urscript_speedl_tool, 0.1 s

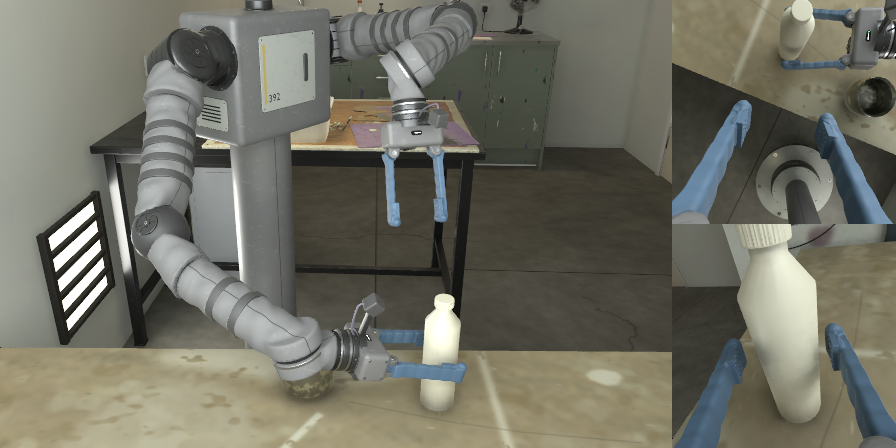R 170 591 814, 92 26 29, 30 0 -96, 85. L 140 403 958, 8 94 -33, -98 0 -22, 68. Camera 681, 0 40 92, 100 0 0

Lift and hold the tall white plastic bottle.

speedl(in_tool([-0.002, 0.010, -0.001, 0.00, 0.00, 0.00]), a=5) # right
rq_move(163) # right
speedl(in_tool([0.000, 0.000, 0.000, 0.00, 0.00, 0.00]), a=5) # left
rq_move(114) # left
